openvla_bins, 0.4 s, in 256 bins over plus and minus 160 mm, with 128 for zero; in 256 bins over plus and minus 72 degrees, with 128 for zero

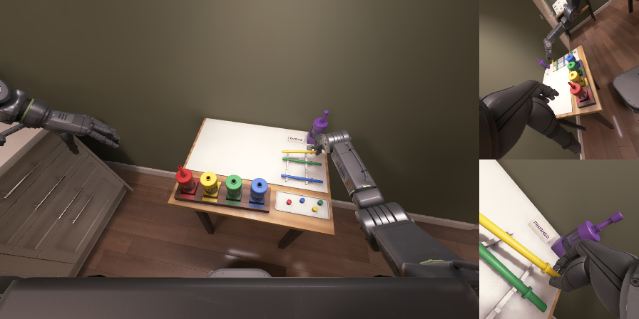R 342 -38 818, 10 58 81, 13 -81 57, 8, tips 11 26 105, 16 47 104, 3 48 105, -8 33 56, -18 33 50. L -390 -33 498, -1 57 82, -97 21 -15, 81, tips 13 10 103, 18 -89 104, 3 -90 105, -11 -90 102, -24 -88 86. Base. Head 0 55. Camera 1557, 0 -57 -82

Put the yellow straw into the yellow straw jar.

65 125 82 129 145 89 0 129 133 126 128 128 128 128 128 128 128 128 128 128 128 128 128 128 128 128 128 128 255 128 128 128 128 128 128 128 128 128 128 128 128 128 128 128 128 128 128 128 128
